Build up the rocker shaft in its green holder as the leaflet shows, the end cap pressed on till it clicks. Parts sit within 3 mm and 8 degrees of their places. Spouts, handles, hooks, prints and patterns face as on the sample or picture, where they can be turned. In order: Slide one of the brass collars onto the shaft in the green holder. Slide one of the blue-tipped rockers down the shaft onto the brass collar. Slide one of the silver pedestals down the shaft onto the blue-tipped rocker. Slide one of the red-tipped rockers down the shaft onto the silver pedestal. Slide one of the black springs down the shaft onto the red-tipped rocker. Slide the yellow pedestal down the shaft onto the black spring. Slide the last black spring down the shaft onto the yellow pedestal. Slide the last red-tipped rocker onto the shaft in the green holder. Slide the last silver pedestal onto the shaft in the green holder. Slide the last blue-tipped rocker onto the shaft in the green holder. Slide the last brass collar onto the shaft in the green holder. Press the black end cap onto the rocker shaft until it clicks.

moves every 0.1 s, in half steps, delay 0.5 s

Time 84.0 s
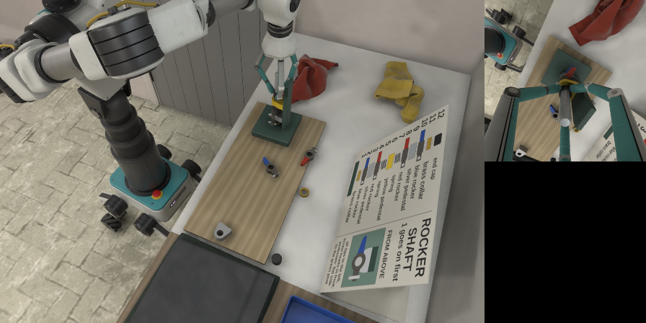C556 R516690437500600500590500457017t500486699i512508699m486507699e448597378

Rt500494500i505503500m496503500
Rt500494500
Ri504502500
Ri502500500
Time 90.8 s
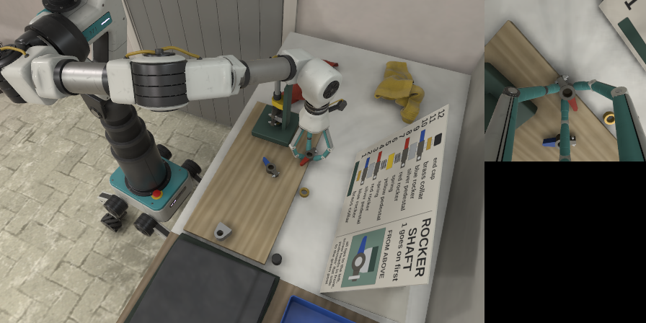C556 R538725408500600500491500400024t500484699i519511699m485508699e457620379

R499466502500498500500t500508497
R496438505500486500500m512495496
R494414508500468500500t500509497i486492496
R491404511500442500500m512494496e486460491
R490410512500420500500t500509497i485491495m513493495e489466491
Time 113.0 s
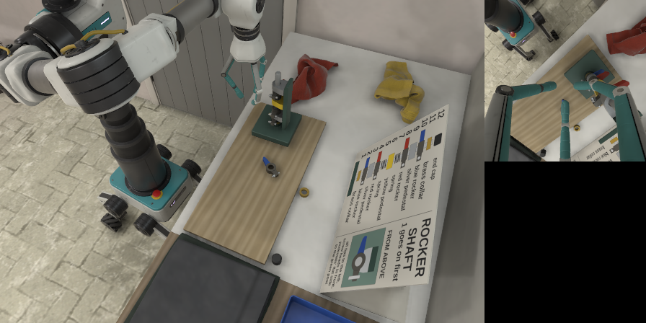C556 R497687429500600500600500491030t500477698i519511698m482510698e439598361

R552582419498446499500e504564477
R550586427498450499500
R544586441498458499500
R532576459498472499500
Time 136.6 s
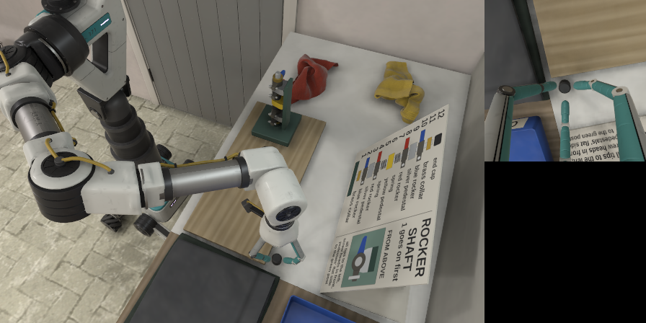C556 R511721330500600500591500541035t500476700i521512700m479512700e420629331

R499532502
R499526502
R499518502
R499510502
hold
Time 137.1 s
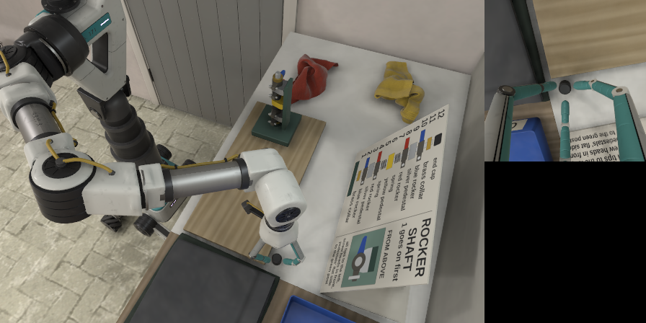C556 R511723330500600500591500541035t500476700i521512700m479512700e420629330

hold
Rt500503500i497499500m503498500
Rt500505500i496497500m505497500
Rt500505500i496497500
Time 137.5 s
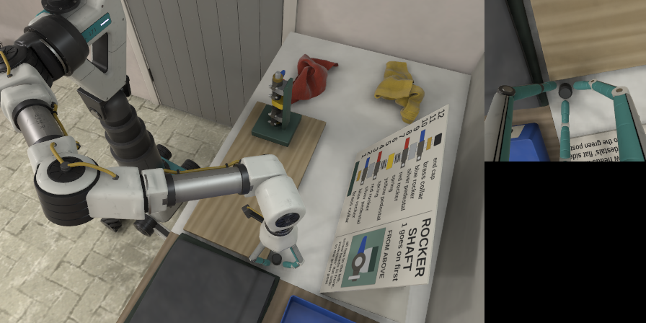C556 R511727330500600500591500541035t500476700i521512700m479512700e421632330

Rt500505500i496497500m505497500
Rt500505500i495498500m505497500
Rt500506500i495498500m505497500
Rt500504499i495497498m505497498
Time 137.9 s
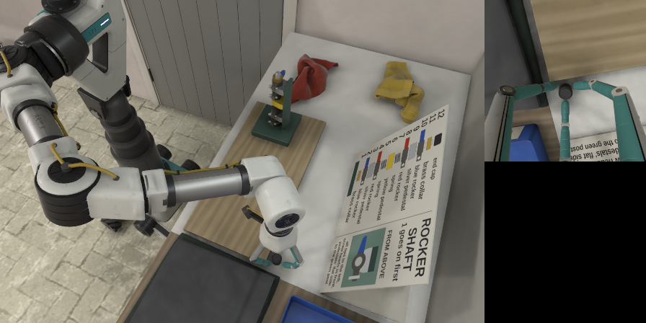C556 R511727330500600500591500541032t500477700i519511700m481511700e421632330

Rt500508497i488493495m512493495
Rt500513494i482489492m519489491
Rt500514495
Rm517490493
Rt500513496
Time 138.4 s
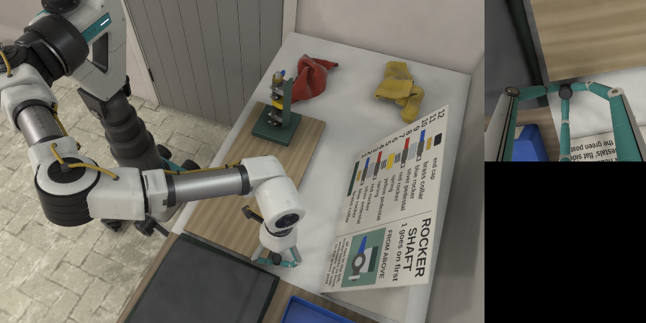C556 R511727330500600500591500541022t500483700i516509700m485509701e421632330

hold
hold
R499482504
R501466506
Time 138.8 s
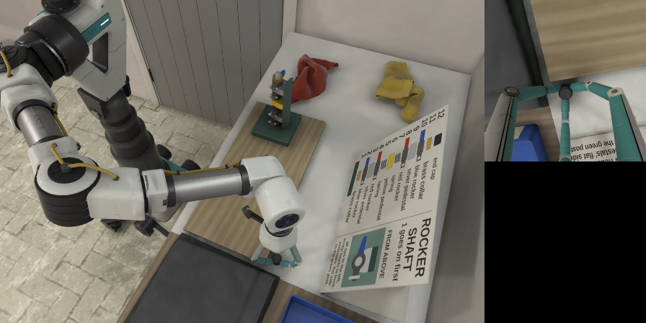C556 R511727330500600500591500541020t500484699i515508699m486508699e421632330

R501442514
R500424528500504500500e499460504
R501410555500510500500
R502402582500518500500
R504402608500526500500i481491493
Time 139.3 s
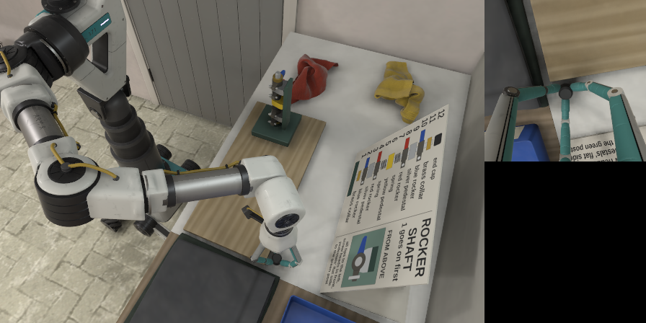C556 R511727330500600500591500541020t500484699i515508699m486508699e421632330

R504408623502532501500
R505412632502536501500
R504416636502538501500e529442537
R504420639500538500500
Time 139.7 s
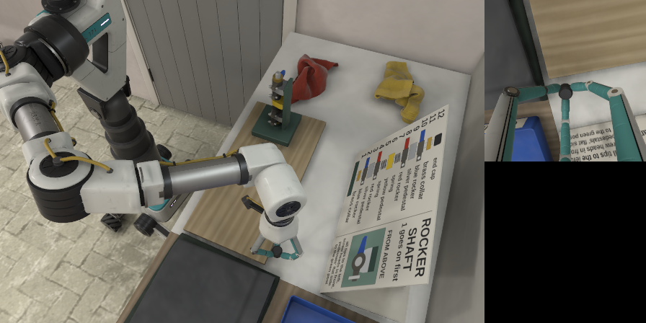C556 R511718333500600500592500540020t500484699i515508699m486508699e420627331

R504420639500536500500
R504424639500536500500
R504424639502536501500e539448556
R504426639502536501500e537448559
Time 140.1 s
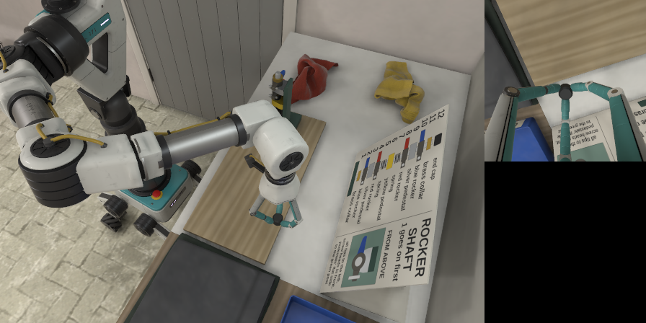C556 R512704349500600500597500526020t500484699i515508699m486508699e422619333

R505424640500536500500e539446566
R505426640500536500500e538448570
R505426640500536500500e535446576
R505428640500536500500
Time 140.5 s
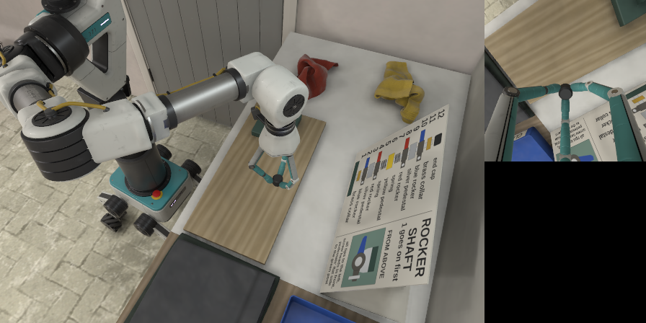C556 R513692370500600500600500507020t500484699i515508699m486508699e426610340

R504428642502536501500
R504432644500536500500
R504436644501532498500
R504448639501526498500e532466592
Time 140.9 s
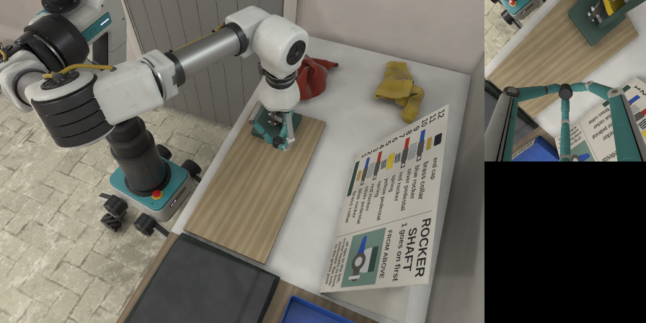C556 R514681391500600500599500488020t500484699i515508699m486508699e432601350

R504458629501518498500
R502472603
R503484578500506500500
R500492547
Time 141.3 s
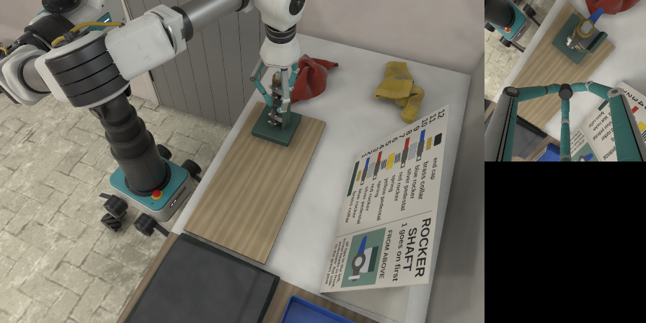C556 R515670412500600500595500469020t500484699i515508699m486508699e437593363

hold
hold
hold
hold
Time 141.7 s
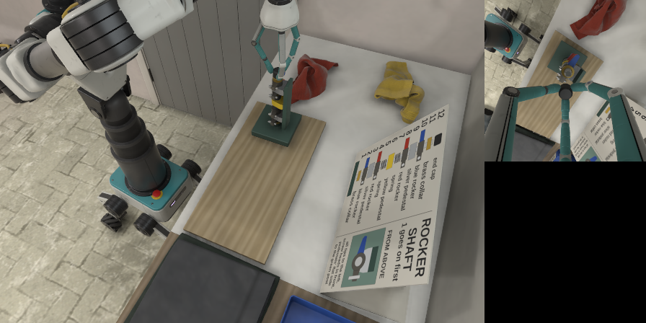C556 R515663431500600500591500458020t500484699i515508699m486508699e442588376

R500510503
R500520503
R500528503
R499528502
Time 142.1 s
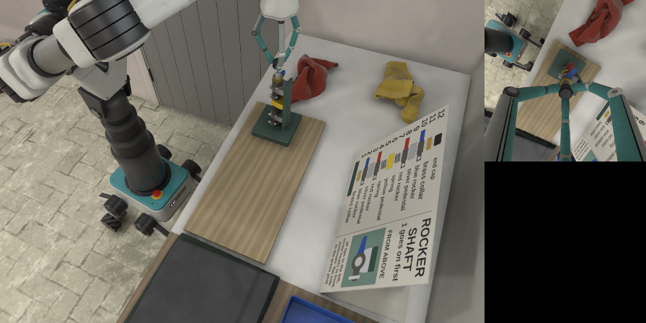C556 R516663437500600500590500457020t500484699i515508699m486508699e443588380

R499526502
R499524502
R500520503t500512496i482490492
R499518504
hold
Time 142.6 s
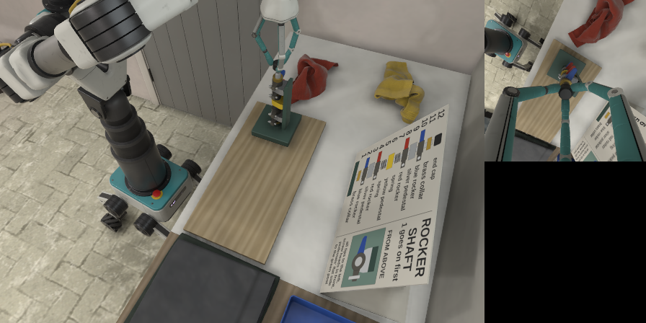C556 R516665437500600500590500457020t500484699i515508699m486508699e444589380

hold
hold
hold
R499502504t500515495i478486490m523487490e500498503
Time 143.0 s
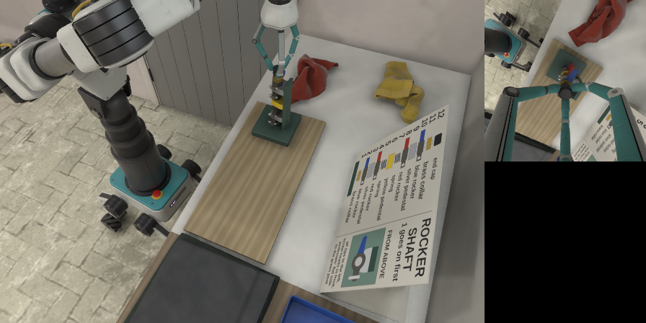C556 R516669437500600500590500457020t500484699i514509699m486508699e444591379

Rt500526489i465478481m537479481
R499508504t500534485i456473474m546474473
R499512504t500534485i455473473
R499516504m546473472
R499520504
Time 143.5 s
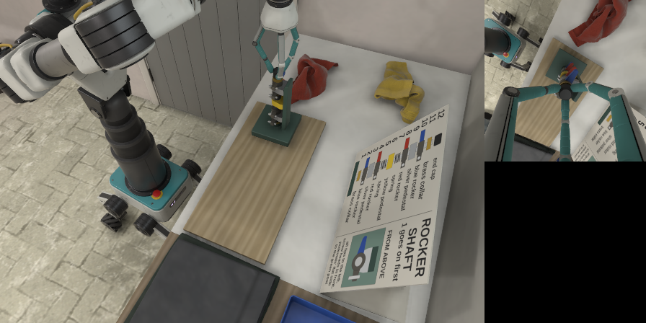C556 R516670437500600500590500457020t500485699i514509699m485508699e445591379

R499526504m545474473
R499530504
R499534504t500535484i456474475
R499536504
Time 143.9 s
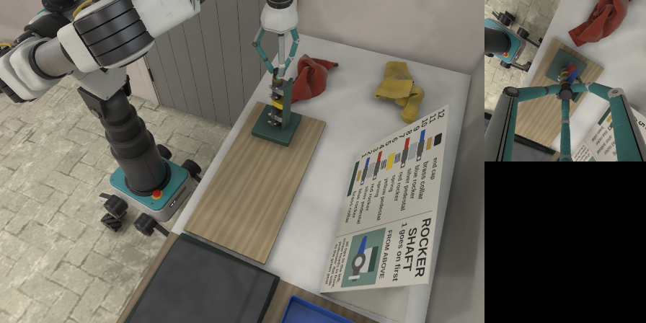C556 R516671437500600500590500457018t500486698i514509698m486509699e445591379

hold
hold
R500522503
R500512503
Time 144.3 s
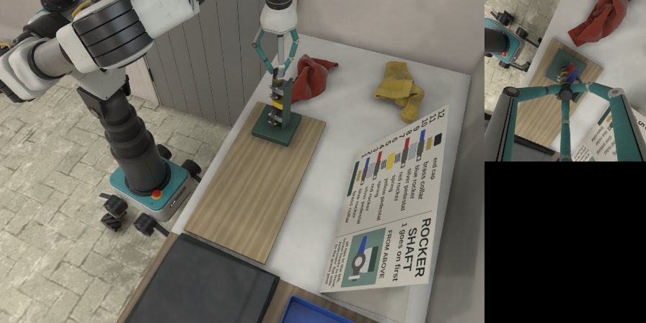C556 R516671437501600500590499457018t500486698i514509698m486509698e445591379

R499500504
R499492504
R499492504
hold
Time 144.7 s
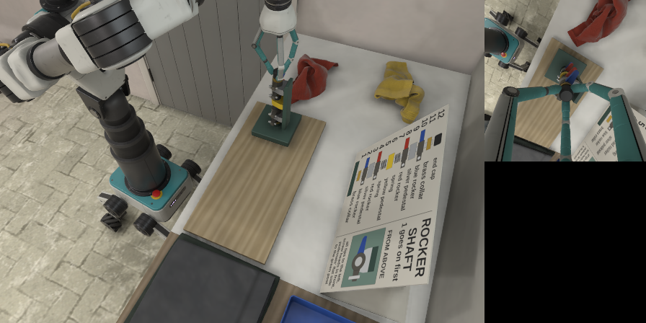C556 R516672437502600500590498457018t500487697i513509698m486509698e445592379

hold
hold
Rt500531486i459475477m541475477
R499494504t500524491i468481485m532480485
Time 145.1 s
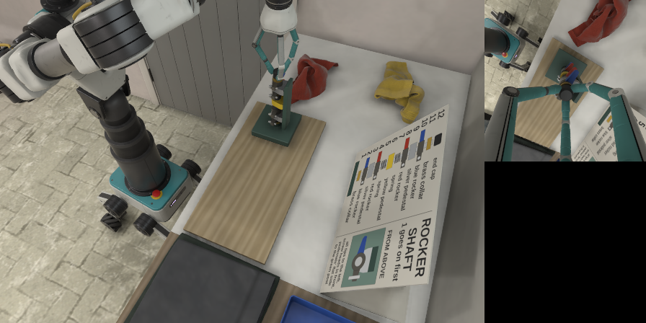C556 R516671437501600500590499457018t500487697i514509698m486509698e445592379

R499492504t500516495i478486491m523486491
R499488504t500511497i484490494m517490494
R499486504t500508498i488492496m513492496
R499484504t500506499i491494497m511494497
